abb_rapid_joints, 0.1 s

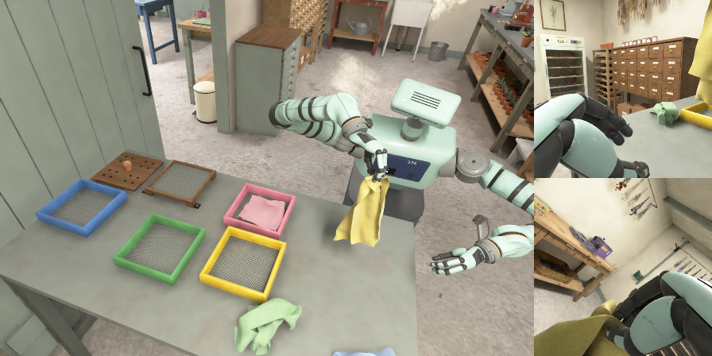R joints 127 80 -65 100 117 -63 37, 577 -122 390, 37 30 -88, 66 57 48, 0, tips 14 33 103, 17 46 104, 3 47 104. L joints 72 77 -46 115 98 -26 55, 575 103 154, -1 -79 -61, -92 24 -30, 31, tips 13 -18 105, 18 -61 106, 3 -61 105. Torso joints 111. Base. Camera 1230 -201 858, -74 -22 -63, -32 94 4
T_ROB_R: MoveAbsJ [127.5,79.5,-64.5,100.2,117.0,-62.6,37.2], vmax, fine, tool0;
T_ROB_R: g_MoveTo 0.3;
T_ROB_R: Set_thumb [13.6,33.4,102.6];
T_ROB_R: Set_index [17.4,45.8,104.4];
T_ROB_R: Set_middle [3.4,46.9,103.8];
T_ROB_L: MoveAbsJ [72.4,77.5,-46.1,115.0,98.0,-26.0,55.0], vmax, fine, tool0;
T_ROB_L: g_MoveTo 30.5;
T_ROB_L: Set_thumb [12.6,-17.8,104.8];
T_ROB_L: Set_index [17.6,-60.9,105.7];
T_ROB_L: Set_middle [3.1,-61.0,105.2];
Set_torso [111.0];
Set_base [0.0,0.0,0.0];

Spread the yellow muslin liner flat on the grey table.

T_ROB_R: MoveAbsJ [124.4,78.3,-61.7,95.9,127.8,-65.1,24.7], vmax, fine, tool0;
T_ROB_R: g_MoveTo 0.0;
T_ROB_R: Set_thumb [14.4,41.4,99.6];
T_ROB_R: Set_index [17.2,40.8,101.9];
T_ROB_R: Set_middle [3.6,44.6,102.8];
T_ROB_L: MoveAbsJ [72.9,79.4,-47.2,118.3,91.1,-25.5,65.8], vmax, fine, tool0;
T_ROB_L: g_MoveTo 30.6;
T_ROB_L: Set_thumb [12.6,-17.8,104.9];
T_ROB_L: Set_middle [3.1,-61.7,105.3];
Set_base [0.1,0.1,0.0];
